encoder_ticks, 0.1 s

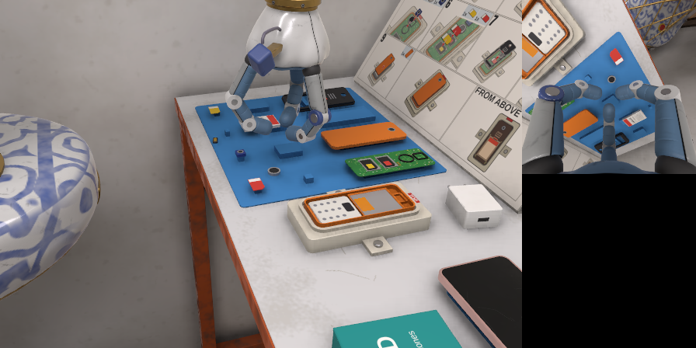R joints 6 22 2 116 -1 45 -113, 445 -30 58, -7 1 -100, -33 95 3, 23, tips 0 -20 133, 17 9 132, -17 10 132. Torso joints 452. Camera 228 -538 337, 30 80 -52, 93 -36 -1
2119,2303,2070,3371,2039,2561,764,23,0,-20,133,17,9,132,-17,10,132,452

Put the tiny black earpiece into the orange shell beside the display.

2065,2272,2086,3433,2044,2524,847,21,0,-19,132,15,9,132,-17,9,132,452
